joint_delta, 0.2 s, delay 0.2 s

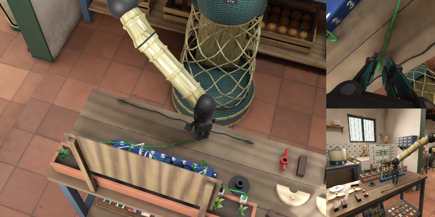R joints 108 22 51 95 108 57 124, 767 -40 839, -1 3 -100, -89 -45 0, 20. Torso joints 642. Base. Camera 1556 -59 2308, -51 -10 -85, -18 98 0

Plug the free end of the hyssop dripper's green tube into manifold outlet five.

R486498492496489483508500 B500500500
